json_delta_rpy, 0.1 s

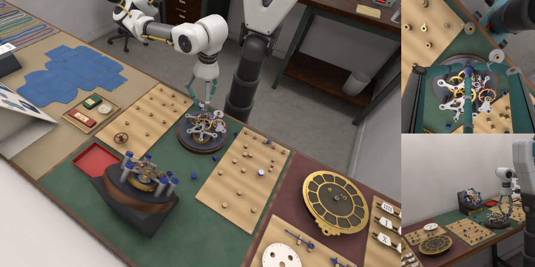R 275 -80 939, 0 0 -100, -19 98 0, 26, tips 0 -20 200, 17 10 200, -17 10 200. Camera 827 175 1547, -56 -25 -79, -50 86 8

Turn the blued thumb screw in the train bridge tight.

{"arm": {"position": {"x": 0.1, "y": 0.6, "z": 0.0}}}
